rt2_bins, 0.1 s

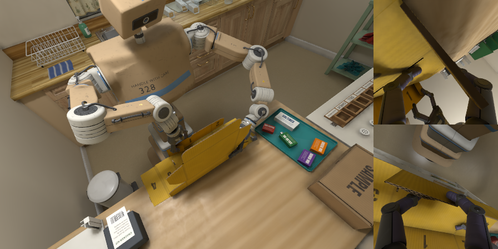R 319 -49 911, -7 16 -99, -39 91 17, 43, tips 0 -32 145, 0 28 146. L 470 110 883, 13 -85 -52, 83 -19 52, 56, tips 0 37 146, 0 -36 146. Base. Camera 717 -183 1609, -55 25 -80, 54 83 -12

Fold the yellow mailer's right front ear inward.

0 128 128 128 128 128 128 173 128 128 128 128 128 128 128 128 128 128 128 128 118 128 128 128 128 128 128 128 128 128
